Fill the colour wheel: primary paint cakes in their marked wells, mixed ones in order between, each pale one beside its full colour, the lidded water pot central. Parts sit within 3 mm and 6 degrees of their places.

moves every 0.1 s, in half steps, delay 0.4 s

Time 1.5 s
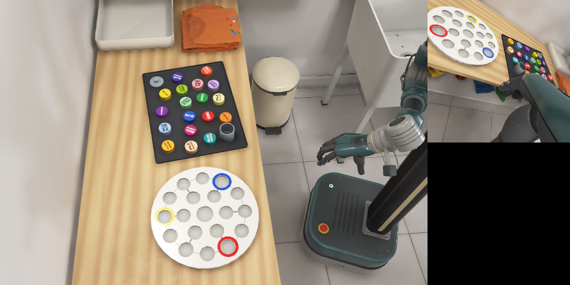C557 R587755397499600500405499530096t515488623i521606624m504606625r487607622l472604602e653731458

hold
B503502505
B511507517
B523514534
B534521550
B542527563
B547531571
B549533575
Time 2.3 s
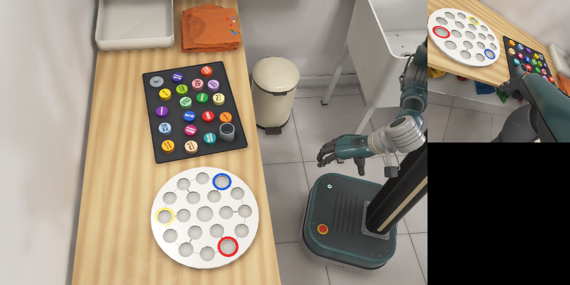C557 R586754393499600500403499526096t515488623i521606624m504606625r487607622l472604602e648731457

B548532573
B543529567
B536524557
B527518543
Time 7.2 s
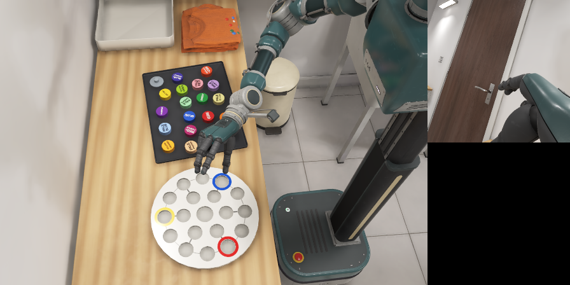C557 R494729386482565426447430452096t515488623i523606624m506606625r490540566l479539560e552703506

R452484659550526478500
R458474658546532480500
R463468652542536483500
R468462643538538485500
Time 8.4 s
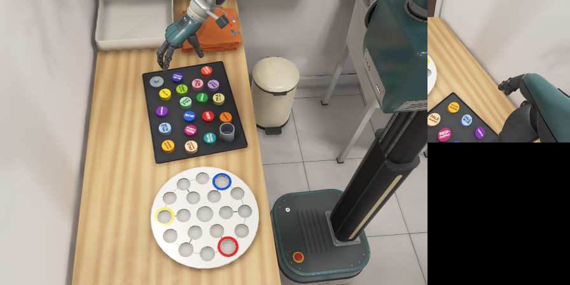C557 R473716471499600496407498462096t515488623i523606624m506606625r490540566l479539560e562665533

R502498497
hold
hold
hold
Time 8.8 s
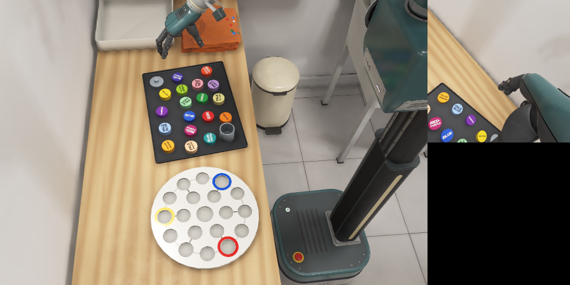C557 R473714476500600500405500467096t515488623i523606624m506606625r490540566l479539560e563663533

hold
R505498496
R506498494
hold
R504498498
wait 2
R504500498
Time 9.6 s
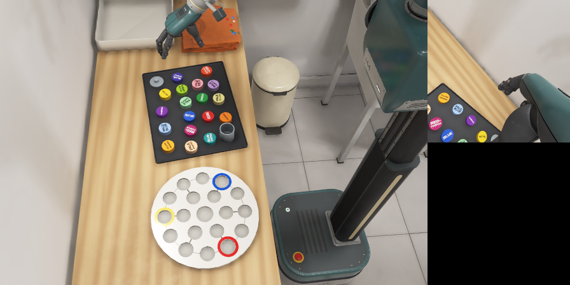C557 R473714475500600500406500467096t515488623i523606624m506606625r490540566l479539560e562663533

R504506498e502508501
R504516498e502518501
R502528497e500530500
R501536498e500538500
R502546497e500544500
R504554498e502548501
R504554498e502548501
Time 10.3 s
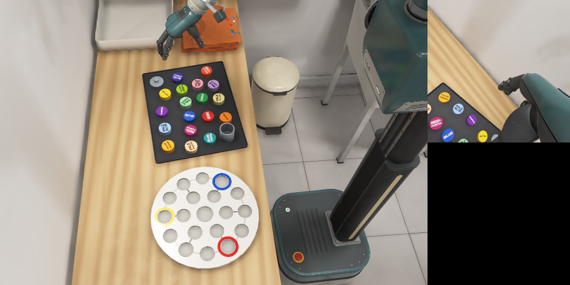C557 R473716475500600500406500467096t515488623i523606624m506606625r490540566l479539560e563666533

R503552499e502550501
R501546498e502548501
R502544497e500548500
R502544497e502546501
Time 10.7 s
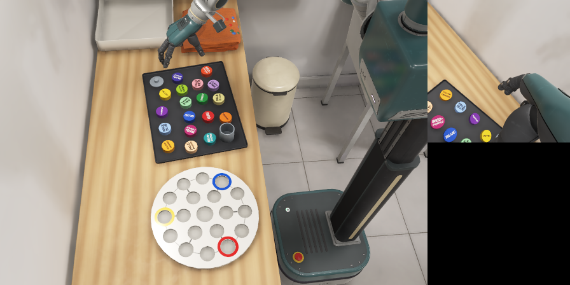C557 R473726475500600500406500467096t515488623i523606624m506606625r490540566l479539560e563675533

R503542499e502546501
R503546499e502546501
R503546499e502546501
R502546497e500546500
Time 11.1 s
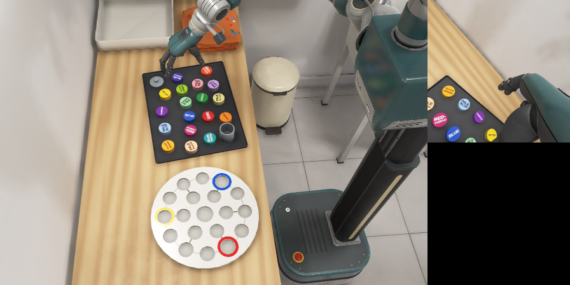C557 R473736475500600500406500467096t515488623i523606624m506606625r490540566l479539560e562685533

R502544497e502546501
R504544498e502546501
R503546499e502546501
R503544499e502546501
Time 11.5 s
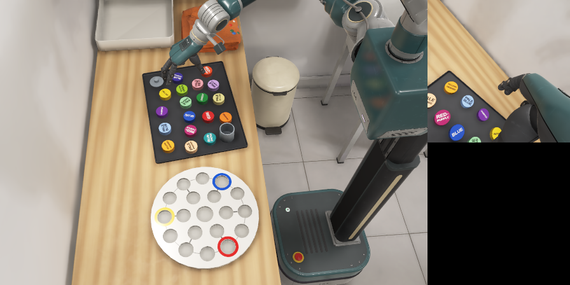C557 R473746475500600500406500467096t515488623i523606624m506606625r490540566l479539560e563694533

R501546498e500548500
R502544497e500548500
R502544497e502548501
R504540498e502546501
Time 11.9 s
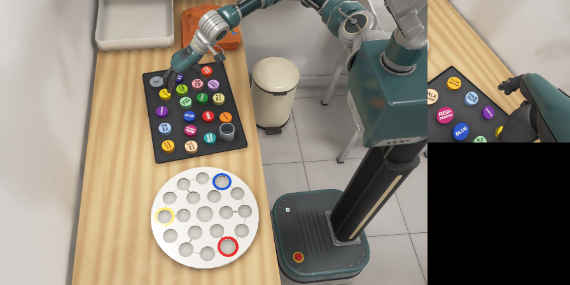C557 R473755475500600500406500467096t515488623i523606624m506606625r490540566l479539560e563703533

R503536499e502544501
R503526499e502536501
R501514498
hold
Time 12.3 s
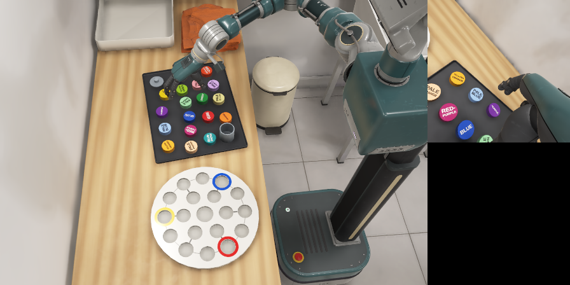C557 R473764475500600500406500467096t515488623i523606624m506606625r490540566l479539560e563713533

R502500497
hold
hold
hold
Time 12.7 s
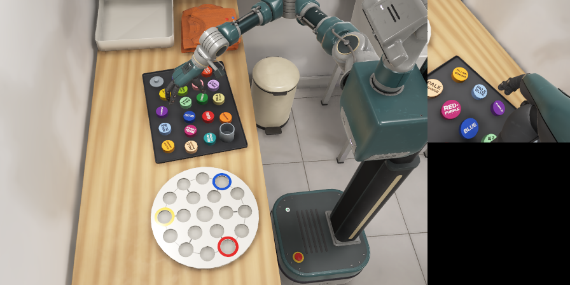C557 R473769475500600500406500467096t515488623i523606624m506606625r490540566l479539560e563718533

R503514499t500505501i500492501m500495500
R503532499500502500500t500510501i500486501m500489500
R502556501t500511501i500486500m500488500
R501572503t500513500i501489500m500488500
R501578505502502501500t500512500i501488500m500488500
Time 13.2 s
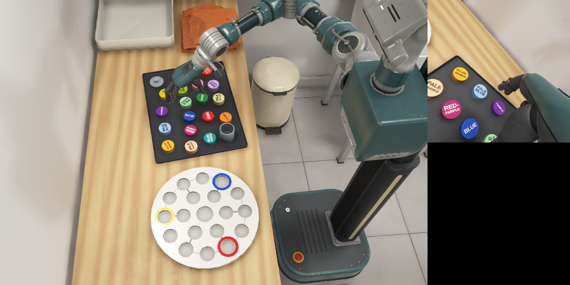C557 R473770475500600500406500467096t515489623i523603625m506605625r490540566l479539560e563718533

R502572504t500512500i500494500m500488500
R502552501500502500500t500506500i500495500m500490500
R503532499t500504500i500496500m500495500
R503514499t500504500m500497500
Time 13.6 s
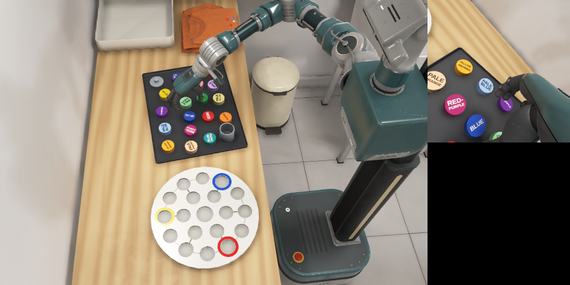C557 R473783476501600500405501468067t515505624i524585625m506589625r490540566l479539560e562722532

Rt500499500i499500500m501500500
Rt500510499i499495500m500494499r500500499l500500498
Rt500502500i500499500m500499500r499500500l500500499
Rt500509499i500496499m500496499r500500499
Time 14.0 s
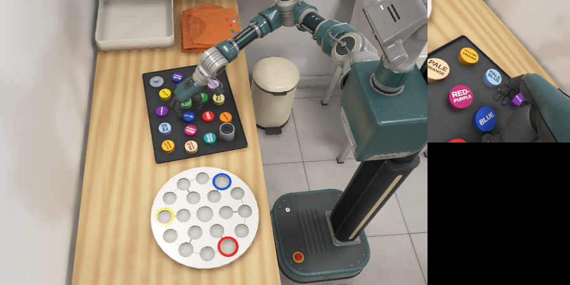C557 R473791476501600500405501469052t515512624i524579625m506580625r490540566l479539560e562724532

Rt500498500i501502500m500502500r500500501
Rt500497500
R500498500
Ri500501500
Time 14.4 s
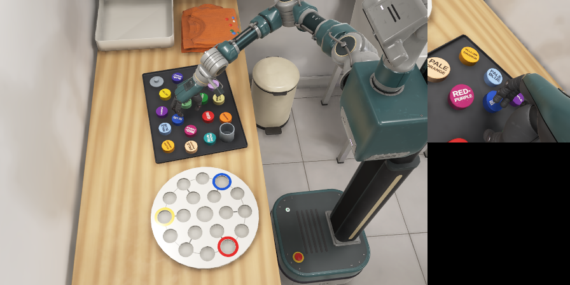C557 R473791476501600500405501469041t515519624i523576625m506576625r490540566l479539559e562725532

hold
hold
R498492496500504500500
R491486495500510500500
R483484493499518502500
